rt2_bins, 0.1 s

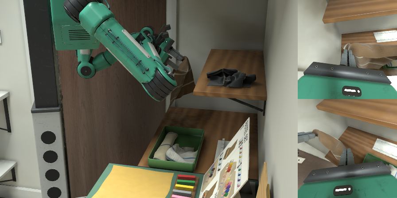R 468 10 1114, 75 23 -62, 29 -96 0, 2. L 531 187 1108, 77 -26 -59, -48 -84 -26, 3. Base. Camera 113 -1744 1629, 12 93 -35, 99 -13 -1

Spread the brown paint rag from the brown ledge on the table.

0 128 127 128 128 128 128 248 129 127 129 128 128 128 248 128 128 128
